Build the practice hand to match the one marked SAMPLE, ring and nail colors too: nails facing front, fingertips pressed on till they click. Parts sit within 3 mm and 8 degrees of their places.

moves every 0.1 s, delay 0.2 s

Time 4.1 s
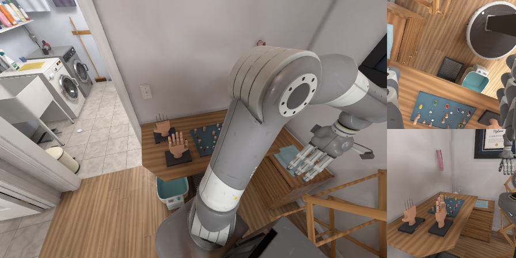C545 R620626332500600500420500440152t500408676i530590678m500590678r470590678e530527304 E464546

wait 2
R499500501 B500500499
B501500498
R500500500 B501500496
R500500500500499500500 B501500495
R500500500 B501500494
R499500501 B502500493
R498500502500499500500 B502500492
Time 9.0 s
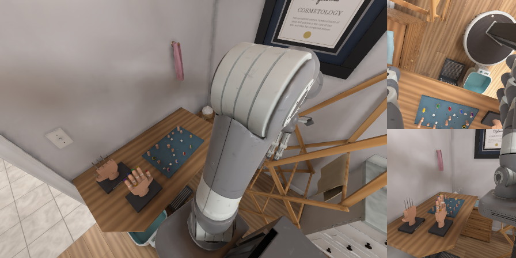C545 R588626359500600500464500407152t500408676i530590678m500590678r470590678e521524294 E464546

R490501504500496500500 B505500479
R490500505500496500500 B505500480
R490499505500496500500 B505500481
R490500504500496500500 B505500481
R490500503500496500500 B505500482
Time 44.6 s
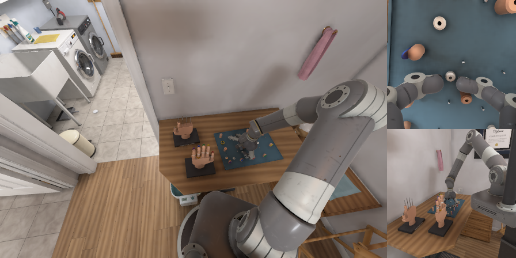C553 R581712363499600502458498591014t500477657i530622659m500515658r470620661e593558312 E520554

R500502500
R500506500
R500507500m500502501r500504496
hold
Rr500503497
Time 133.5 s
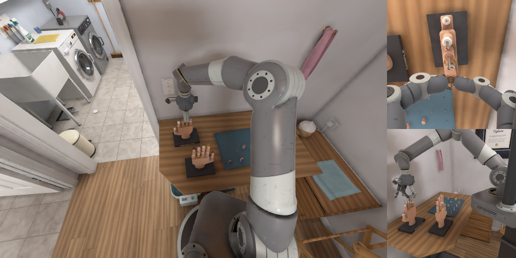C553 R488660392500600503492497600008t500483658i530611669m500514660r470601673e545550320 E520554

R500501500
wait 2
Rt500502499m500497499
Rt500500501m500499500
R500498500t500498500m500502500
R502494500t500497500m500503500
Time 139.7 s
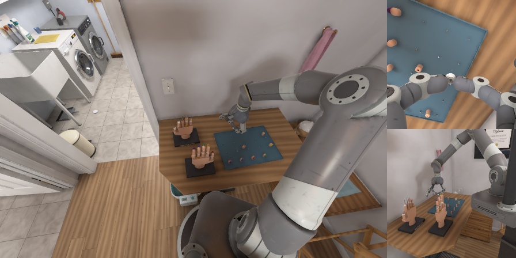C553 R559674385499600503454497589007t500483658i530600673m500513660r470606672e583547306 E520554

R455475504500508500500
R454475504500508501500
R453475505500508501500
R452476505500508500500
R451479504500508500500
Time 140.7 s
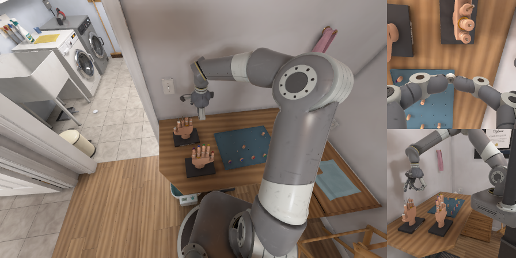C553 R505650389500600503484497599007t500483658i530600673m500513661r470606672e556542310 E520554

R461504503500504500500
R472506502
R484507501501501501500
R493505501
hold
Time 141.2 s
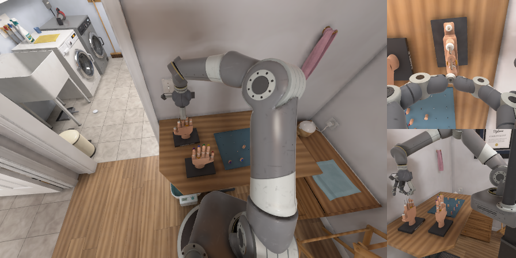C553 R483652390500600502492498600007t500483658i530600673m500513661r470606672e543548317 E520554

hold
R500499500
hold
hold
R500503500
R500506499
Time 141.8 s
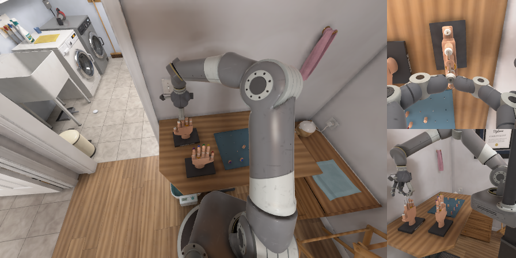C553 R482653391499600503492497600007t500483658i530600673m500513661r470606672e542549318 E520554

R500508499
R501508500
R501513500
R500517500
R500519500
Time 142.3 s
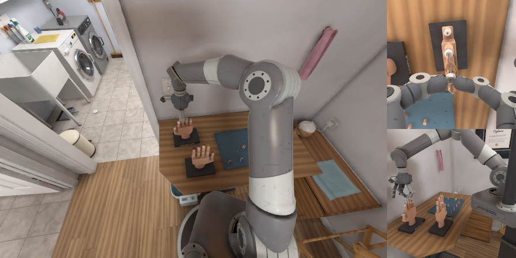C553 R482657391499600503492497600007t500483658i530600673m500513661r470606672e542550319 E520554

R500518500
R500513500
R500506500
R500502499
hold
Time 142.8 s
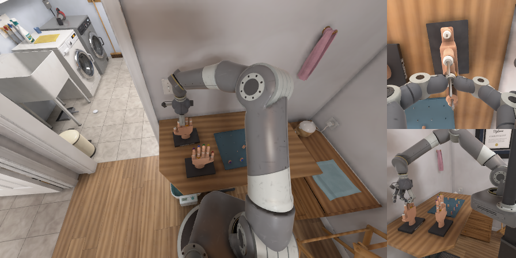C553 R482666391500600503492497600007t500483658i530600673m500513661r470606672e541553322 E520554

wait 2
R500500500t500502499m500497498r500503498
Rt500501500m500499500r500501500
R500498500t500498500m500502500
R500492500t500499500m500501500
R500480500t500498500i500502499m500503500
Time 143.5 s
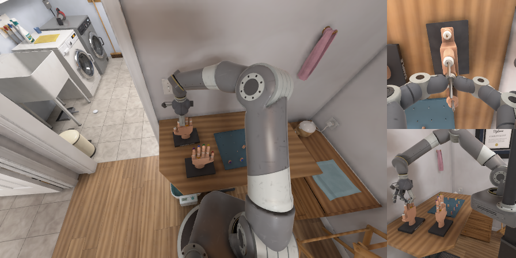C553 R482666391499600503492497600007t500483658i530600673m500513661r470606672e541553322 E520554

R503472499t500496500i500512493m500507500r500510493e505491492
R513473497i500515491r500513490
R526481495i500514491r500512491
R537498493i500511492m500501500r500510492
R543515492i500509494
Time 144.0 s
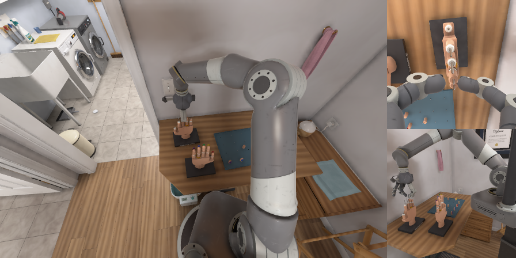C553 R486654390499600503492497600018t500479658i530612667m500520661r470616664e544549318 E520554

R546522492i500507495r500504497
R546522491i500504496
R546522491r500501499
R546522491i500503497r500502498e523500496
R546522491e523501496
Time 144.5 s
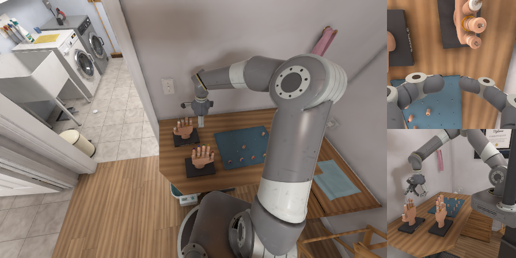C553 R510663386499600503492497600019t500478658i530621660m500520661r470623659e556544312 E520554

R546522491i500505496e521501496
R546522491i500505496e520502496
R546522491i500503497e521504497
R545522491e521505497
R546522491i500502498e521506498
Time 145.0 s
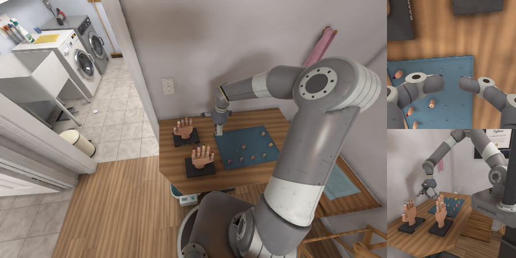C553 R536676381499600503492497600019t500478658i530624658m500520661r470623659e568544310 E520554

R546522491e521507498
R545522491e522508498
R546522490e522509498
R546522491e522510498
R545522491e523512498
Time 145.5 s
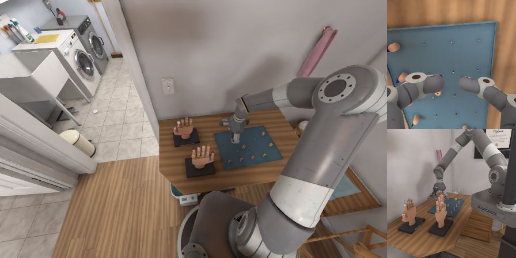C553 R562688376499600503492497600019t500478658i530623658m500520661r470623659e581548309 E520554

R543522492e522513499
R534526493e518515503
R522528496e512517508
R510524498e506514510
R502517499e502510509
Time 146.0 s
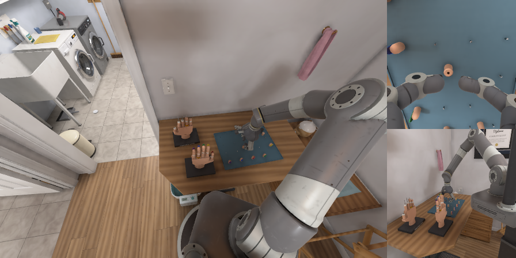C553 R584702372499600502492497600019t500478658i530623658m500520661r470623659e593555309 E520554

R500509500e499505505
Re498502502
hold
hold
R499504499
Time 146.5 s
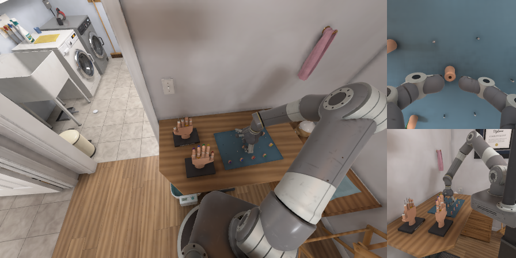C553 R586708372499600503492497600019t500478658i530623658m500520661r470623659e595560312 E520554

R500508499t500504500i500502498m500495499r500502498
R500506500t500505500m500494499
hold
Rt500504500i500502498m500495500
Rt500499499m500499499
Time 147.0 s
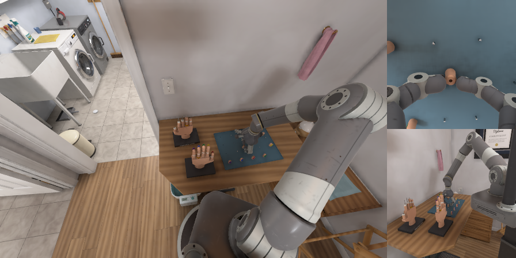C553 R585711372499600503492497600011t500481658i530623659m500516660r470622659e595561313 E520554

Rt500501498i500499500m500496498r500500499
R500499500i500496503r500496503
R500494500t500503499i500494505m500496499r500494505
R499488500i500496503r500496503
R496479500i500498502r500497502
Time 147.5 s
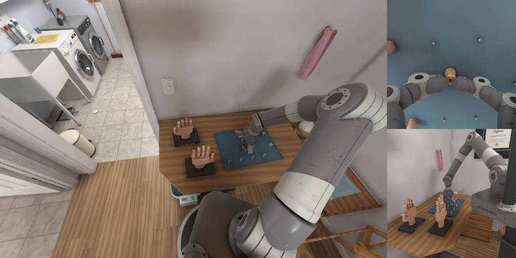C553 R585710372499600503492497600009t500482657i530616664m500513659r470616664e595561313 E520554

R491472501t500503499i500498501m500496498
R481467504m500495498
R470465506i500499501r500502498
R462466508i500495503e480482494
R457468508e480485496
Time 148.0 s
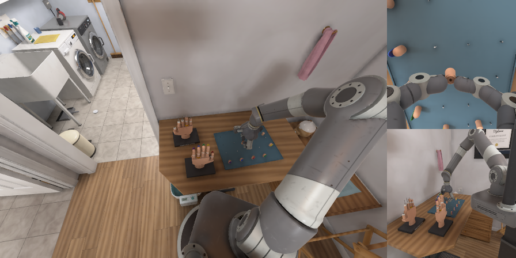C553 R579696373500600503492497600008t500482658i530611668m500513660r470608670e591553308 E520554

R456470508i500498501r500505497e479487498
R456471509i500497501e478488498
R456470509e478490499
R456470509i500496502e480491499
R457470509i500496502e480493499
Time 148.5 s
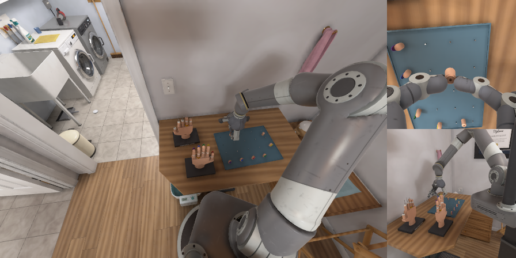C553 R555678377500600503492497600008t500482658i530605671m500513660r470608670e579544305 E520554

R456471508e480494500
R456470509e481495501
R456470509e481496502
R457470509e481498503
R456471508e482500505
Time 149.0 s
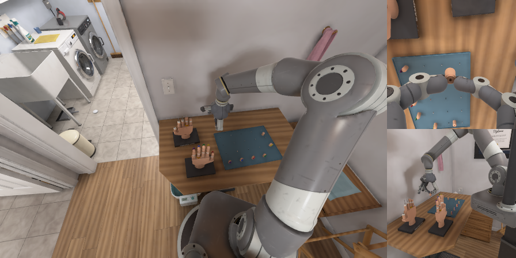C553 R530661382500600503492497600008t500482658i530601673m500513660r470610669e567539304 E520554

R454475509
R452479510
R450486510
R450493509
R454499509
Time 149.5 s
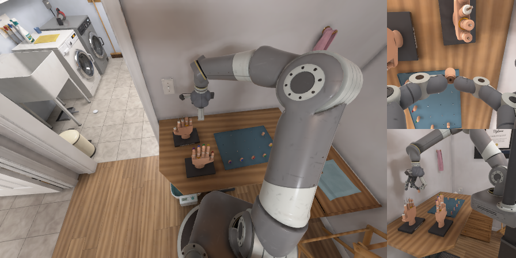C553 R504647387500600503492497600008t500482658i530601673m500513660r470610669e556540307 E520554

R461502508
R473506506
R484508503
R493505501
hold
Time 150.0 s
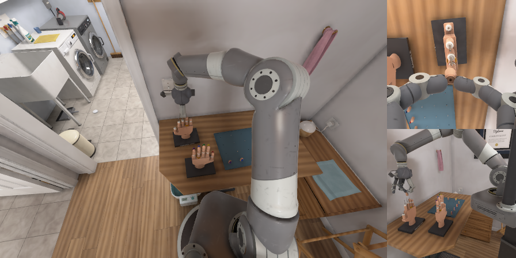C553 R483648390500600502492498600008t500482658i530601673m500513660r470610669e544547316 E520554

hold
hold
R501503500
R500506500
R500508500
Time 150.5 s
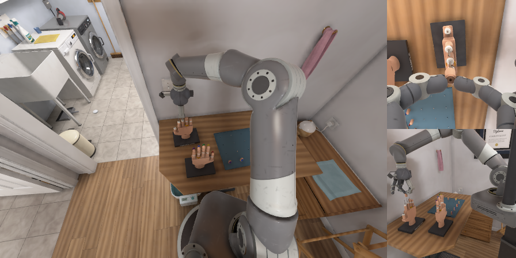C553 R482649391500600503492497600008t500482658i530601673m500513660r470610669e543548317 E520554

R500508500
R501511500e502505505
R501513500e502506506
R500514500e501506506
R499513500
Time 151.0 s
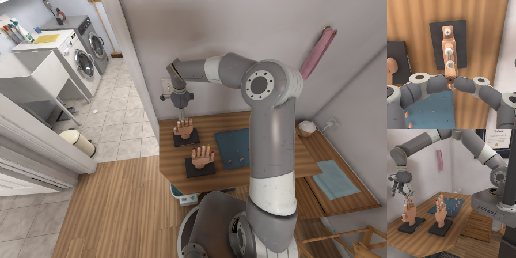C553 R482654391500600503492497600008t500482658i530601673m500513660r470610669e543549319 E520554

R500510499
R500506500
hold
hold
hold
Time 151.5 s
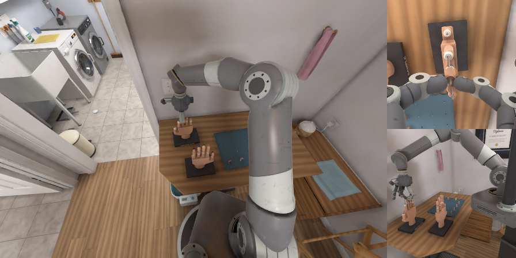C553 R482660391499600503492497600008t500482658i530601673m500513660r470610669e543552321 E520554

R501500499t500502499m500497498
Rt500501500m500499500r500501500
R500497500t500499500m500501500
R500493500t500497500m500503500
R500485500t500495500m500504500r500499501
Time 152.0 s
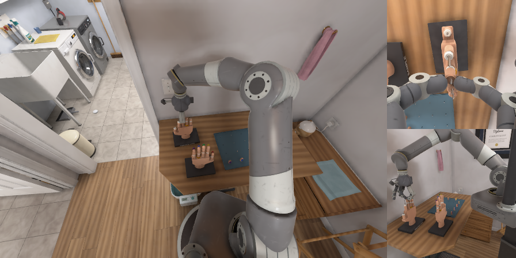C553 R482659391499600503492497600008t500482658i530601673m500513660r470609669e543552321 E520554

R500480500t500496500i500511494m500506500r500507495
R500486499i500516490r500510492
Ri500516489r500511491
R500500500i500513490
Ri500509493r500509493
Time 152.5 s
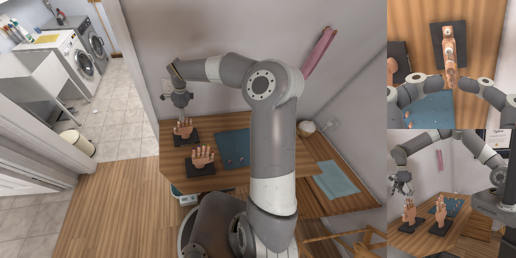C553 R482652391499600503492497600018t500478658i530612667m500519660r470614666e543549319 E520554

Rr500504497
Rt500492508m500508507r500502498
Rt500473519i500501499m500530518r500501499
Rt500447520m500548519r500503497
Rt500442510i500501499m500554510
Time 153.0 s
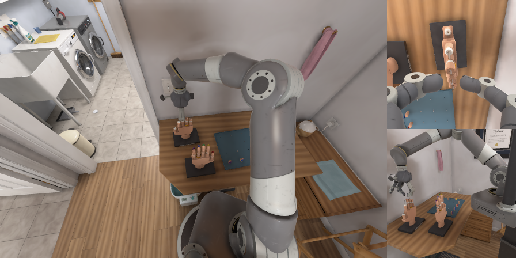C553 R482652391499600503492497600028t500473662i530624658m500525665r470621660e543549318 E520554

Rt500458501
Rm500523497r500505496
Rt500489497
Rt500494498r500503497
R502500500t500501499m500497500
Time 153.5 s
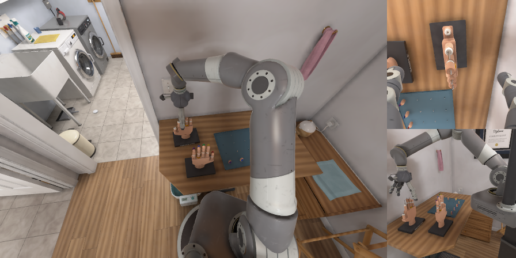C553 R482653391499600503492497600152t500412677i530624657m500587679r470623659e543549318 E520554

R511503497t500510499m500489499
R522507492t500511499m500489499
R533511488500499500500t500510499m500490499
R540513486t500508500m500488500
R544515484500499500500t500507500m500487500
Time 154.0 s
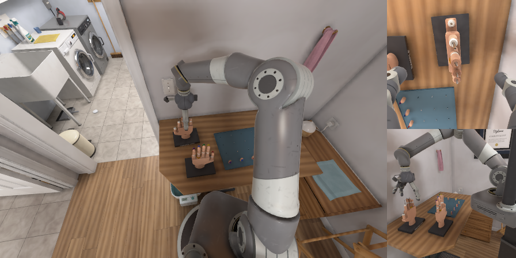C553 R489655388500600503492497600135t500419676i530624657m500578678r470625657e546547317 E520554

R546516483500499500500t500506500m500488500e525490486
R547516483500499500500t500506499m500488500e525492487
R547515484500499500500t500507499m500488500e522493486
R546515484500498500500t500508499m500488500e520494486
R546516483t500509500m500488500e520495487
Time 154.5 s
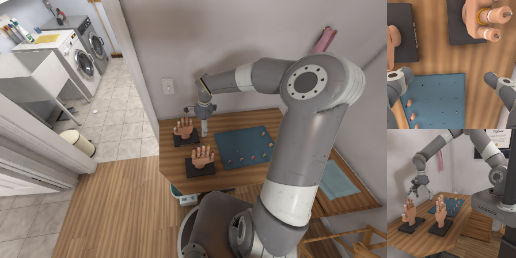C553 R514664380499600504489496599107t500429676i530624657m500560678r470625657e559541309 E520554

R547516483499499499500t500509500m500488500
R547516484499498499500t500510500m500488500
R546516484500498500500t500510500m500488500
R546516483t500510500m500488500
R546515483500499500500t500510500m500488500
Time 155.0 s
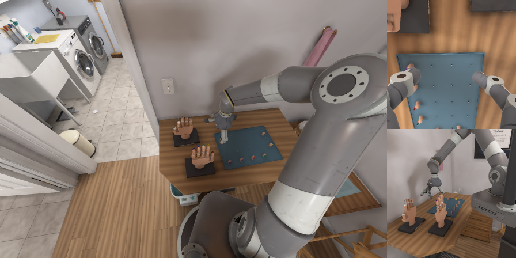C553 R540673371499600503485497599077t500442676i530624657m500541678r470625657e571539302 E520554

R546515483500498500500t500512500m500489500
R546516483t500512500m500495500e522504490
R546516484500499499500t500512500m500496500e523505491
R546516484500499499500t500512500
R546516484500499500500t500512500
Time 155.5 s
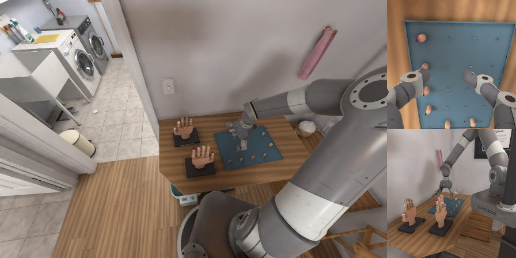C553 R566682362499600504483496598047t500457676i530624657m500527678r470625657e582539295 E520554

R545518483500499500500t500504500
R543519484500499499500t500502499i500497502m500494498r500497503
R535522488500499499500t500503500i500501500m500500501r500500501
R525524491t500505500i500501499m500501500
R514522495m500503501r500501499
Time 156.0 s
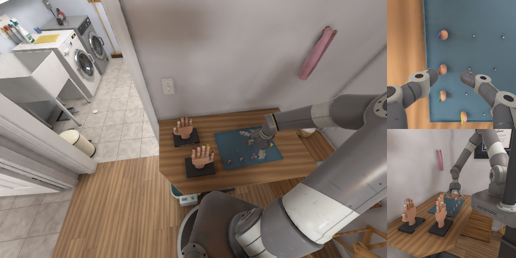C553 R591692354499600504480496598032t500467675i530623658m500522677r470624658e594543291 E520554

R506517498t500501500m500499500
R502509500t500502499i500497503m500494498r500499501
Rt500501500i500501500m500501500r500502498
Rr500502498
hold
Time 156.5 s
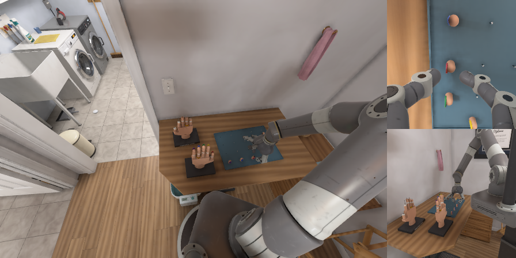C553 R597701352499600504480496598026t500472675i530623658m500521677r470623659e600549295 E520554

R500502499
R500510499
R499519500t500503500m500498500r500502498
R499520501t500505498i500500499m500491497r500501499
R500516500t500502500i500502498m500498500r500502498
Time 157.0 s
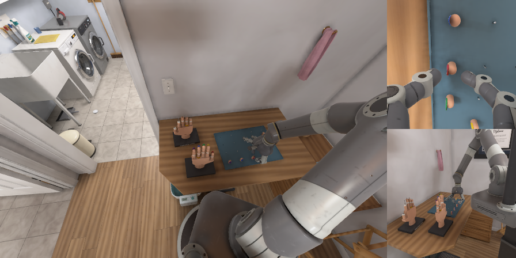C553 R597704352499600504480496598029t500472676i530623658m500525678r470623659e600550296 E520554

R500508500t500507498i500501499m500489497r500501499
Rt500500501i500504496m500503501r500503497
Rt500499501i500505496r500504496
Rt500501500i500503497m500497500r500503497
Rt500513496i500499500m500478492r500500499
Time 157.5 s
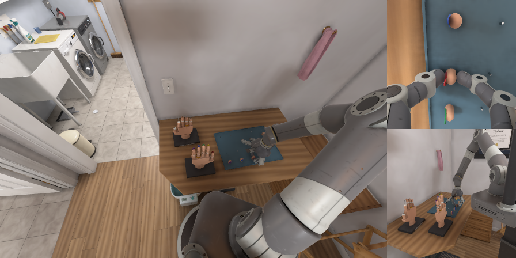C553 R597710352499600504480496598019t500477675i530621660m500519677r470621660e601554301 E520554

Rt500502501i500501499m500499501r500504497
Rt500502500m500499500
Rt500512495i500497503m500482492r500503498
Rt500522489i500493506m500466481r500497502
Rt500525488i500493506m500462478r500492506
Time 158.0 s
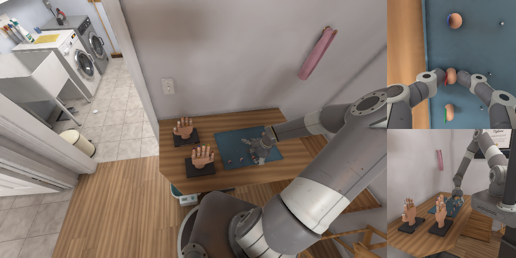C553 R597710352499600504480496598015t500479675i530624657m500517677r470621660e601554301 E520554

R500495500t500525488i500492506m500462478r500492506
R500488500i500492506r500492506
R498478500i500492506r500492505
R495471501i500492505r500492505e497484480
R483467505i500493504r500492505e491481483
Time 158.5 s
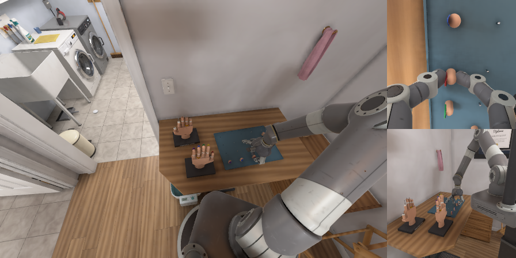C553 R596706352499600504480496598011t500481674i530612667m500515676r470612667e600553299 E520554

R470465509r500492505e481480489
R461466511i500494503r500493504e476480493
R458468512i500494503r500496502e476483495
R458468513500499501500e476485496
R457468513i500495502r500498501e477486496
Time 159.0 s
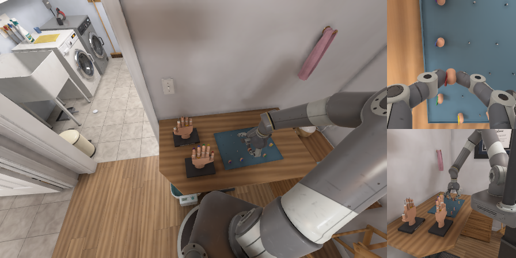C553 R582687356500600504480496598011t500481674i530602673m500515676r470600675e592542291 E520554

R457468513e478488496
R457469512i500496502e479490497
R458469512e480491497
R458468512e481492498
R457468513e483494499
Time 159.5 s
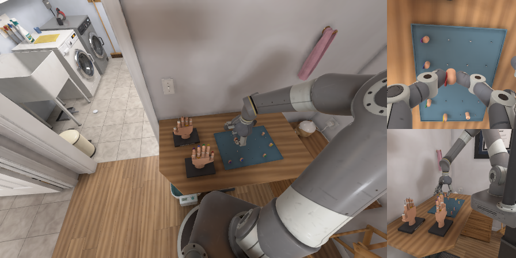C553 R558669362499600505479495598011t500481674i530596676m500515676r470598676e578534289 E520554

R457468513
R458469513
R457470513
R455477513
R451485514500499500500
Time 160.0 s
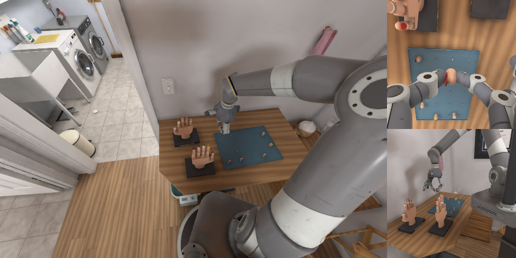C553 R534651369499600505479495598011t500481674i530594677m500515676r470597676e568530288 E520554

R449493516
R448498516
R448500515e485516530
R448500515
R448500516
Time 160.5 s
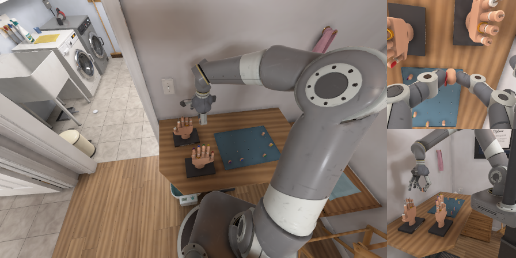C553 R506645377500600504479496598011t500481674i530594677m500515676r470598676e559534299 E520554

R447500515
R447502515
R451506514
R466524510
R483541505501499501500
